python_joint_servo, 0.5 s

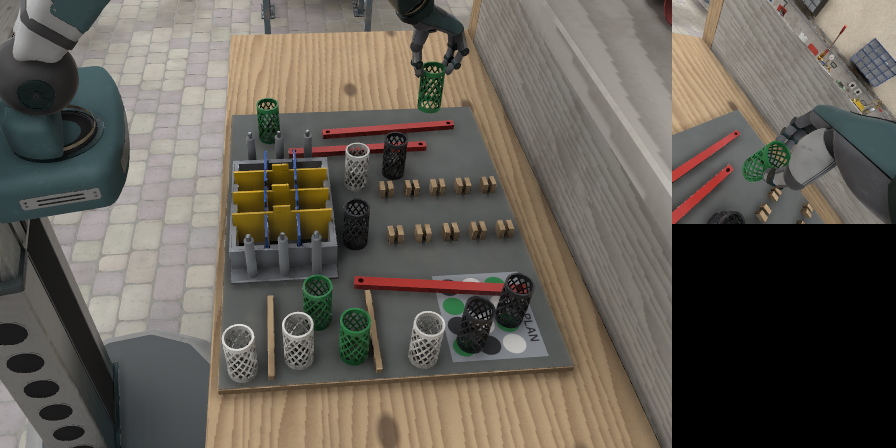R joints -4 35 89 19 0, 713 63 223, 0 0 -100, 100 7 0, 39, tips 15 18 124, 24 73 126, 6 72 125. Torso joints 719. Base. Camera 265 -867 843, 19 67 -71, 97 -26 2
arm.servo_j([-0.073, 0.615, 1.548, 0.328, -0.001])
arm.gripper.move(0.039)
arm.move_thumb(0.015, 0.018, 0.124)
arm.move_index(0.024, 0.073, 0.126)
arm.move_middle(0.006, 0.072, 0.125)
torso.move(0.719)
base.move(0.000, 0.000, 0.000)

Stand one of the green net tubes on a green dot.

arm.servo_j([-0.047, 0.321, 2.018, 0.162, -0.001])
arm.gripper.move(0.024)
arm.move_thumb(0.016, 0.027, 0.123)
arm.move_index(0.023, 0.068, 0.125)
arm.move_middle(0.006, 0.069, 0.124)
